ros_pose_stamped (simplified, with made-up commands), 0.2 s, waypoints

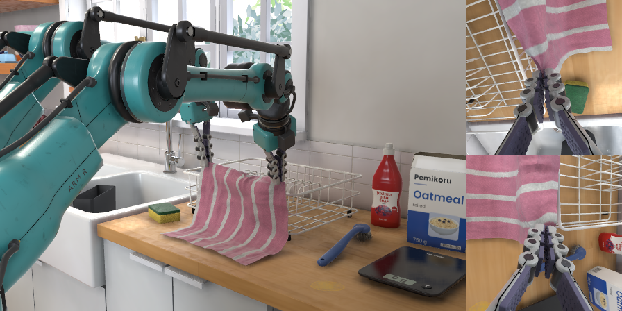R 711 374 1097, 33 45 -83, 91 6 40, 1. L 638 615 1101, 17 5 -98, -94 -29 -18, 2. Camera 88 -651 1350, 44 88 -17, 90 -45 0
right_pose: {position: {x: 0.7105, y: 0.3736, z: 1.0967}, orientation: {x: -0.620, y: -0.727, z: -0.293, w: 0.021}}
right_gripper: {position: 0.0014}
left_pose: {position: {x: 0.6377, y: 0.6153, z: 1.1007}, orientation: {x: -0.802, y: 0.591, z: -0.052, w: 0.071}}
left_gripper: {position: 0.0019}

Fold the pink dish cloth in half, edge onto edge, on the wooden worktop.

right_pose: {position: {x: 0.6659, y: 0.3735, z: 1.0367}, orientation: {x: -0.548, y: -0.810, z: -0.206, w: -0.032}}
right_gripper: {position: 0.0008}
left_pose: {position: {x: 0.5930, y: 0.6151, z: 1.0407}, orientation: {x: -0.788, y: 0.594, z: -0.100, w: 0.132}}
left_gripper: {position: 0.0000}
